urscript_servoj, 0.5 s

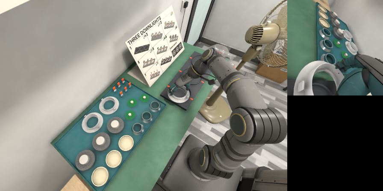R joints 67 6 14 104 35 82 -112, 332 -205 97, 0 1 -100, 64 77 0, 76, tips 13 -5 105, 20 84 106, 5 84 106. Torso joints 479. Base. Camera 234 185 688, 34 -38 -86, -80 -60 -5
servoj([1.1667, 0.1061, 0.2357, 1.8121, 0.6112, 1.4322, -1.9543])
rq_move(13)
set_thumb([0.013, -0.005, 0.105])
set_index([0.020, 0.084, 0.106])
set_middle([0.005, 0.084, 0.106])
set_torso([0.479])
set_base([0.000, 0.000, 0.0000])

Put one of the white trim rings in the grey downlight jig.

servoj([1.1986, 0.2433, 0.1897, 1.7392, 0.5706, 1.4166, -2.0457])
rq_move(59)
set_thumb([0.014, 0.019, 0.106])
set_index([0.019, 0.071, 0.108])
set_middle([0.005, 0.072, 0.105])
set_base([0.000, 0.000, 0.0001])
